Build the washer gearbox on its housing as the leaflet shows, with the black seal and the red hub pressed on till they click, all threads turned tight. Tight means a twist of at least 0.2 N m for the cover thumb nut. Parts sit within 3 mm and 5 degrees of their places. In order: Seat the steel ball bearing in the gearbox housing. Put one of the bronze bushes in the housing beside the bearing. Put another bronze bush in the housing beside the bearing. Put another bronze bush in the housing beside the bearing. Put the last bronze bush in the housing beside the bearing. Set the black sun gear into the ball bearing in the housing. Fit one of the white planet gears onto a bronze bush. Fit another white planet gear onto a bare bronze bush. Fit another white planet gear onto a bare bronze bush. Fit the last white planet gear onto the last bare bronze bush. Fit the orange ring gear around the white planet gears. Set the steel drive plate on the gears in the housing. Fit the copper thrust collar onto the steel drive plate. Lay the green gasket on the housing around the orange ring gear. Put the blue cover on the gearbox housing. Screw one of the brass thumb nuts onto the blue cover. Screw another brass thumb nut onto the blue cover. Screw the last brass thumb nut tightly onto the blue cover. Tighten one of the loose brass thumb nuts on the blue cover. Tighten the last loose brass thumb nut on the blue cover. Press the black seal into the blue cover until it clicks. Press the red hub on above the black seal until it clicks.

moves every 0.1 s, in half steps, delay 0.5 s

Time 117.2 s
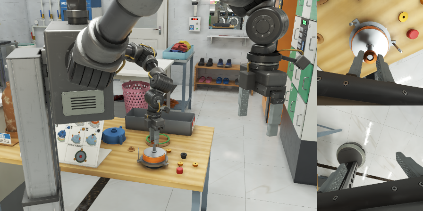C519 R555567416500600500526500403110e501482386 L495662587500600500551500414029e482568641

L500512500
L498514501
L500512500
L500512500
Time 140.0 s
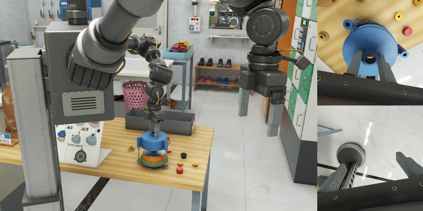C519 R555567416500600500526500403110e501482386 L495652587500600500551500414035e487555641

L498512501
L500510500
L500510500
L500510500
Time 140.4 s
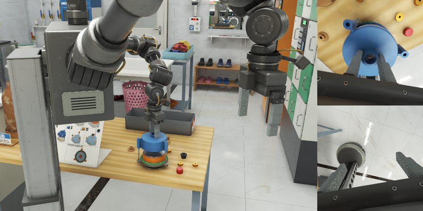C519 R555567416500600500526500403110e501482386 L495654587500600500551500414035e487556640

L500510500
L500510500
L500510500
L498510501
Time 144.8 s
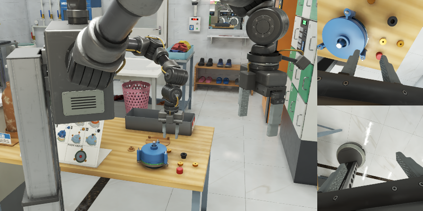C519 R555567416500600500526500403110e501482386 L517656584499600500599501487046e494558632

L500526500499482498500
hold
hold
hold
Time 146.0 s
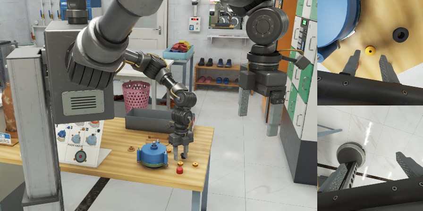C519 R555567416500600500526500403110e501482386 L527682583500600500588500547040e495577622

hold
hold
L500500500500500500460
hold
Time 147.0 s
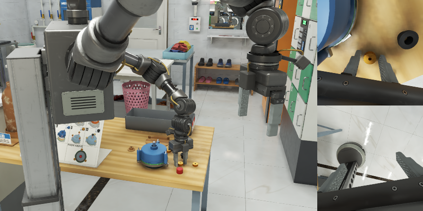C519 R555567416500600500526500403110e501482386 L527689583500600500588500547037e495582619

L500458500500488500500
L498430501500476500500
L496410500501468502500
L497396499501464502500
L494394496501464502500e504444528
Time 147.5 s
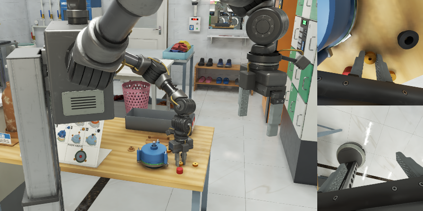C519 R555567416500600500526500403110e501482386 L527689583500600500588500547024e495582619

L487396494500464500500e509432524
L476404488500462500500e513424518
L453436477500462500500e512438510
L430476467499462503500e508474499
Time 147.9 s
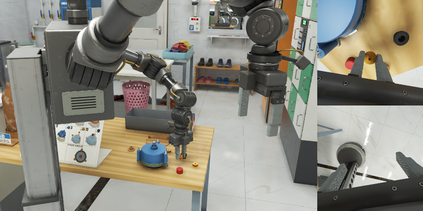C519 R555567416500600500526500403110e501482386 L527678583501600500581500558024e494576624

L421516461499464503500
L432538466499466503500
L456546478500474500500
L479538491500484500500
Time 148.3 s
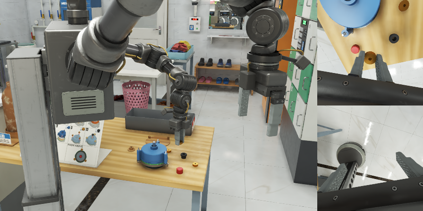C519 R555567416500600500526500403110e501482386 L525658582501600500565499576024e496564629

L495522498500492500500
L499510498
hold
hold
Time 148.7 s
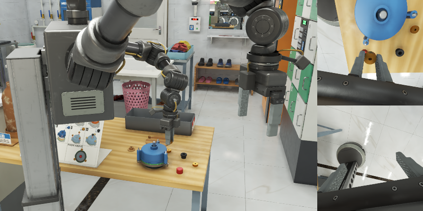C519 R555567416500600500526500403110e501482386 L512658575500600500545500589024e496564628

hold
L500502500
L499506503
L499510503
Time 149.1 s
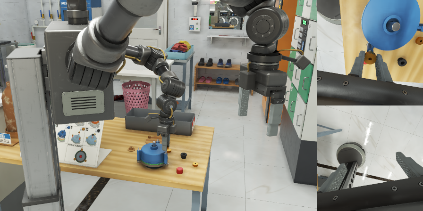C519 R555567416500600500526500403110e501482386 L509663574500600500538500593024e495569627

L499512503
L500512500
L499514498
L500514500
L498514501
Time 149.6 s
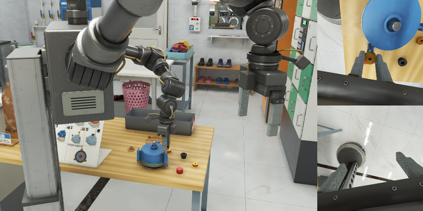C519 R555567416500600500526500403110e501482386 L509664574500600500538500593024e495569627

L500508500
hold
hold
L500502500500548500500
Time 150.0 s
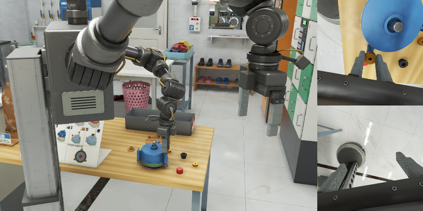C519 R555567416500600500526500403110e501482386 L509666574500600500538500593024e495571627

L500502500500596500504e511482496
L500502500500628500500
L500502500500630500500
L500502500500632500500e514476493
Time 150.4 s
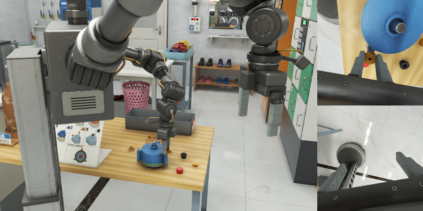C519 R555567416500600500526500403110e501482386 L509668574500600500538500593024e494572626

L500502500500634500500
L500502500500632500500
L500502500500632500500e515476490
L498502501500632500500
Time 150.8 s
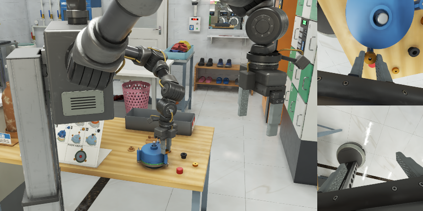C519 R555567416500600500526500403110e501482386 L509668574500600500577500563024e496569626

L498502501500632500500
L498502501500632500500e506492493
L498502501500632500500
L498502501500630500500e505492496
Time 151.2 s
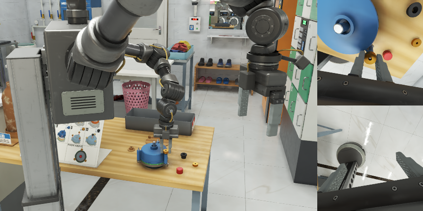C519 R555567416500600500526500403110e501482386 L509668574500600500598500482024e499565624

L498502501500632500500e500502500
L498502501500632500500
L498502501500632500500e495508504
L498502501500630500500
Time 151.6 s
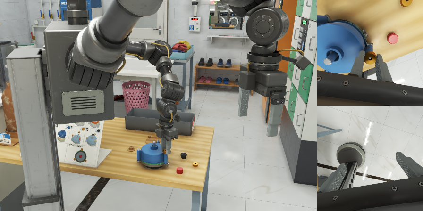C519 R555567416500600500526500403110e501482386 L509668574500600500550500413024e501561622

L498502501500632500500e497504503
L498502501500632500500e498504501
L498502501500632500500
L498502501500630500500e498504501
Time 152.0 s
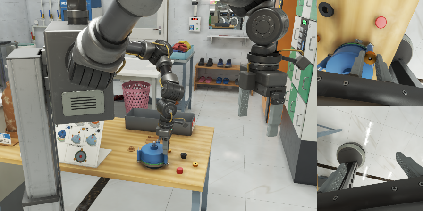C519 R555567416500600500526500403110e501482386 L509668574500600500466500406024e502560622

L498502501500634500500
L498502501500632500500
L498502501500626500500
L499502503500584500500
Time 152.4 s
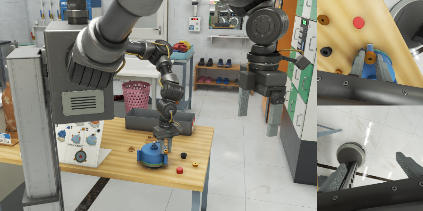C519 R555567416500600500526500403110e501482386 L509668574500600500406500465024e501561622

hold
L500502500500508500500
hold
hold
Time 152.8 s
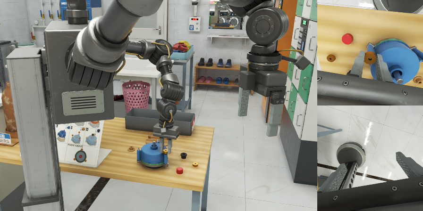C519 R555567416500600500526500403110e501482386 L509668574500600500412500548024e502560621

L500500500
hold
hold
hold
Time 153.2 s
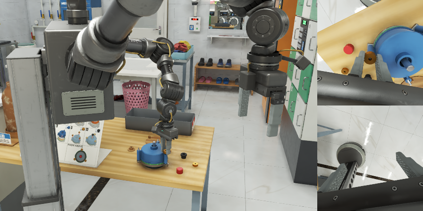C519 R555567416500600500526500403110e501482386 L509668574500600500436500577024e503558620

L498500501500488500510
L499502503500470500509
L499502503500432500500
L500502500500398500500
L500500500500376500500
L500500500500372500500
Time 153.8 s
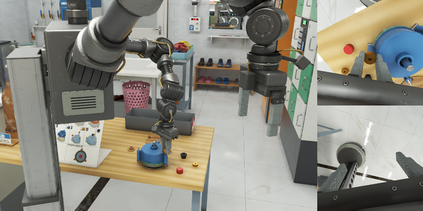C519 R555567416500600500526500403110e501482386 L509668574500600500436500577024e503558620

L500500500500368500500e487520511
L500500500500370500500
L500500500500368500500
L500500500500368500500
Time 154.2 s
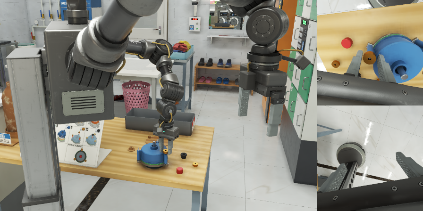C519 R555567416500600500526500403110e501482386 L509668574500600500412500547033e502560622

L500500500500368500500
L500500500500370500500
L500500500500370500500e489518504
L500500500500368500500
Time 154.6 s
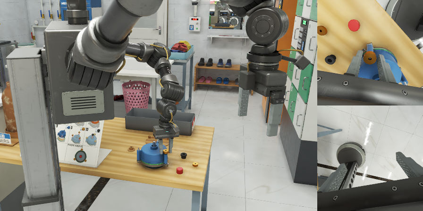C519 R555567416500600500526500403110e501482386 L509668574500600500407500464033e499565624

L500500500500368500500
L500500500500368500500
L500500500500368500500
L500500500500370500500e492516501
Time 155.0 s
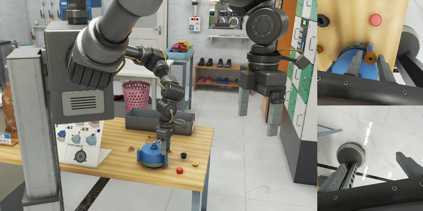C519 R555567416500600500526500403110e501482386 L509668574500600500466500406033e496570626

L498500501501368502500e501502497
L500500500501368502500e504496499
L500500500500370500500
L500500500500368500500e502498499
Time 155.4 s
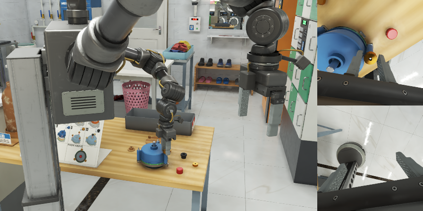C519 R555567416500600500526500403110e501482386 L509668574500600500550500413033e493574627

L498500501500368500500e502496499
L500500500500368500500
L500500500500368500500e502498499
L500500500500368500500
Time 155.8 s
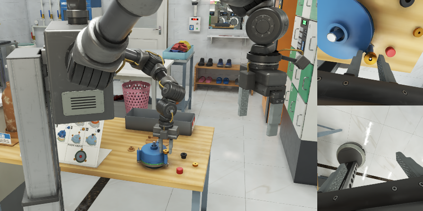C519 R555567416500600500526500403110e501482386 L509668574500600500598500481033e492575627

L500498500500368500500e498502501
L500500500500378500500
L501500502500418500500
L498502501500462500500
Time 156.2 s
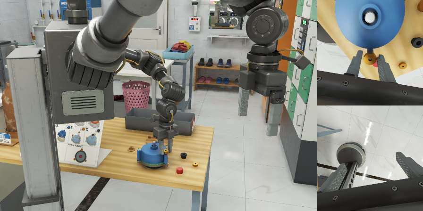C519 R555567416500600500526500403110e501482386 L509668574500600500578500562033e492575627

hold
hold
hold
L499498498500512500486
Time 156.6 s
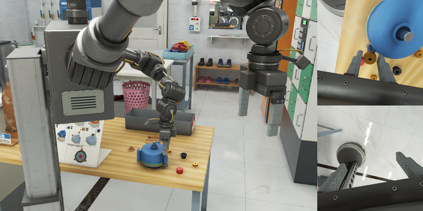C519 R555567416500600500526500403110e501482386 L509668574500600500504500600033e492576627

L499498498498530501500
L500498500498568501500
L500500500500602500500e512482498
L500500500500622500500
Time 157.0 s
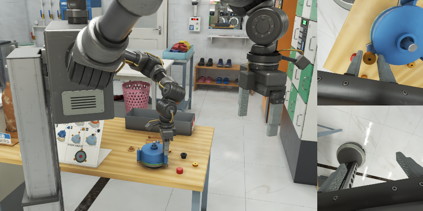C519 R555567416500600500526500403110e501482386 L509669574500600500487500599033e491577627

L500500500500628500494
L500500500500630500500e515478494
L500500500500632500500
L500500500500632500500
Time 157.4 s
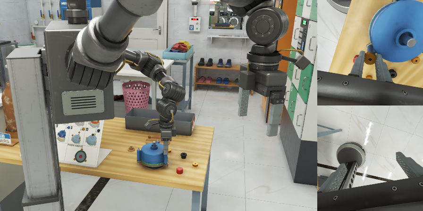C519 R555567416500600500526500403110e501482386 L509668574500600500508500600024e491577627

L500500500500630500500e514478493
L500500500500630500500
L499500498500630500500
L499500498500630500500e515478490
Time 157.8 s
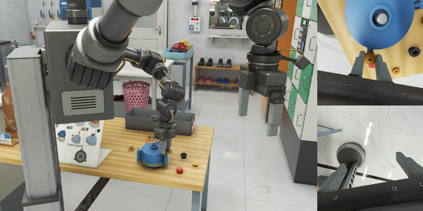C519 R555567416500600500526500403110e501482386 L509668574500600500578500563023e494573627

L499500498500630500500
L497500499500630500500
L497500499500630500500e515474490
L498500501500630500500
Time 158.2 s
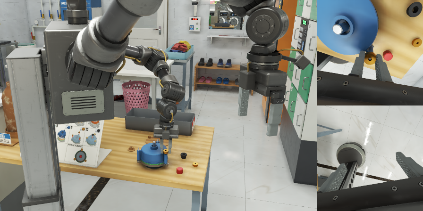C519 R555567416500600500526500403110e501482386 L509668574500600500598500481023e497568625

L498500501500630500500e508488493
L498500501500630500500
L498500501500630500500
L498500501500630500500e498502501
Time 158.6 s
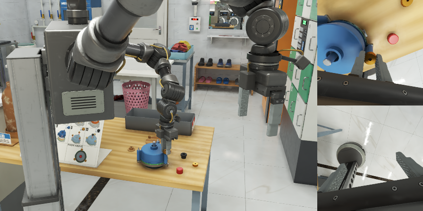C519 R555567416500600500526500403110e501482386 L509668574500600500550500413023e499564623

L498500501500630500500
L498500501500630500500e494508507
L498500501500632500500
L498500501500632500500e497504503
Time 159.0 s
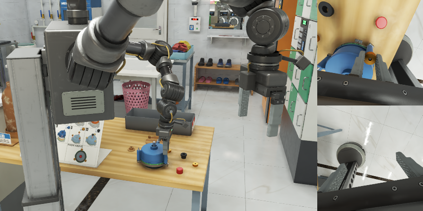C519 R555567416500600500526500403110e501482386 L509669574500600500468500405023e501561622

L499500503500632500500e497502503
L499500503500632500500
L499500503500624500500
L501500502500582500500
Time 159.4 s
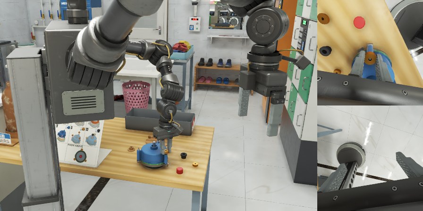C519 R555567416500600500526500403110e501482386 L509669574500600500408500462023e502561621

L501500502500538500500
hold
hold
hold
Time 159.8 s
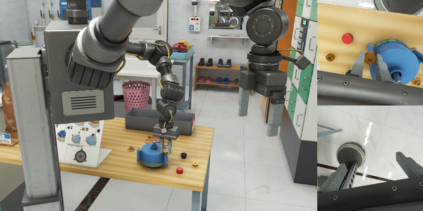C519 R555567416500600500526500403110e501482386 L509669574500600500411500546023e501561622

L501500502500488500510
L501500502500470500500
L501500502500434500500
L501500502500398500500
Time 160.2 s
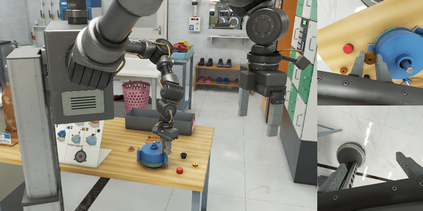C519 R555567416500600500526500403110e501482386 L509669574500600500433500574023e502559621

L500500500500376500500
L498500501500372500500
L499500498500370500500
L499500498500370500500e488518509
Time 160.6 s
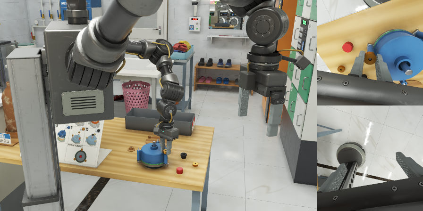C519 R555567416500600500526500403110e501482386 L509669574500600500425500566032e502560621

L500500500500370500500
L500500500500368500500
L500500500500370500500
L500500500500370500500
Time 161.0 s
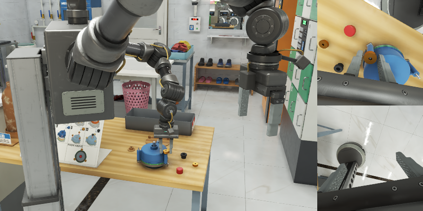C519 R555567416500600500526500403110e501482386 L509669574500600500400500493033e499564623

L501500502500370500500
L500500500500370500500
L500500500500370500500e492516501
L500500500502368499500
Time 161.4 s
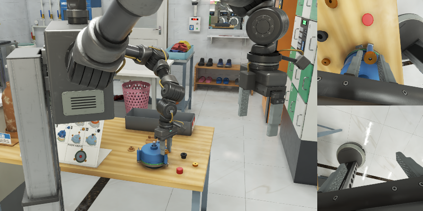C519 R555567416500600500526500403110e501482386 L509669574500600500441500420033e497568625

L500500500500370500500
L499500498500370500500e496508500
L498500501500370500500e500500500
L500500500500372500500
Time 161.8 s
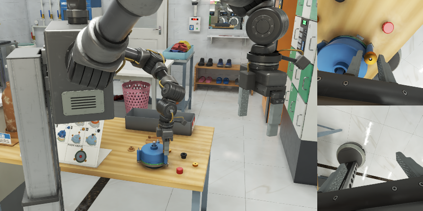C519 R555567416500600500526500403110e501482386 L509669574500600500522500402033e493573627

L500500500500368500500e502498499
L500500500500368500500e502496499
L500500500500370500500
L500500500498370501500e500498500
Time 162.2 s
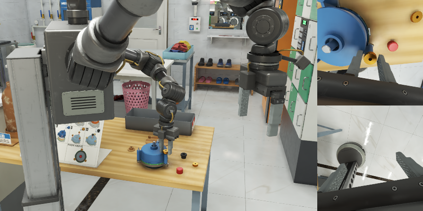C519 R555567416500600500526500403110e501482386 L509669574500600500588500453033e492576627

L500500500498370501500
L500498500500368500500e500502500
L498500501500368500500
L498500501500376500500
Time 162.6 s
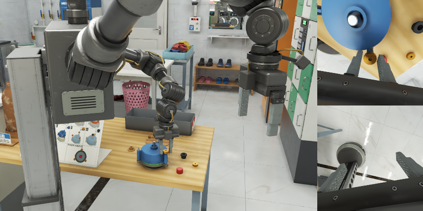C519 R555567416500600500526500403110e501482386 L509669574500600500593500536033e492575627

L500500500500416500500
L500500500500462500500
hold
hold
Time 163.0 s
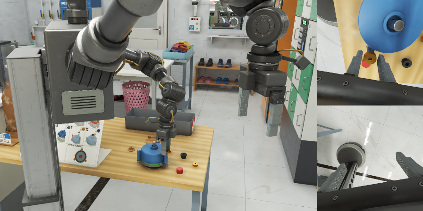C519 R555567416500600500526500403110e501482386 L509669574500600500534500594033e492576627

hold
L500500500500512500486
L500498500500530500500
L500498500500566500500e510484498
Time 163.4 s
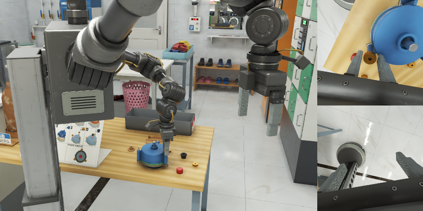C519 R555567416500600500526500403110e501482386 L509669574500600500487500599033e490579627

L500500500500602500500
L500500500501624502500
L500500500500628500494
L500500500500632500500e515476494
L500500500500630500500
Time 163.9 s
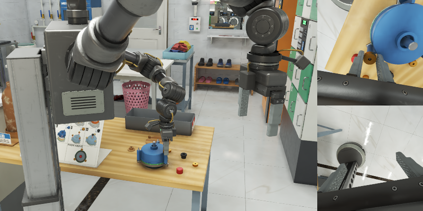C519 R555567416500600500526500403110e501482386 L509669574500600500495500600024e490579627

L500500500500630500500
L500500500500630500500
L500500500500632500500e517476494
L500500500500630500500
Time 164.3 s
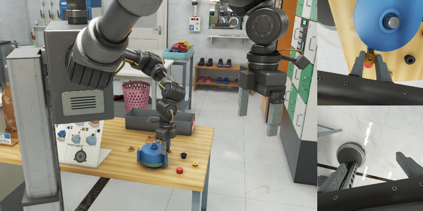C519 R555567416500600500526500403110e501482386 L509669574500600500563500578023e492575627

L500500500500630500500
L500500500500630500500
L500500500500630500500e515474490
L500500500500630500500
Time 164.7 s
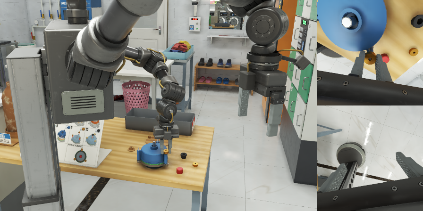C519 R555567416500600500526500403110e502482386 L509669574500600500600500504023e495571626

L500500500500630500500
L500500500500628500500
L500500500500628500500e507488495
L500500500500630500500
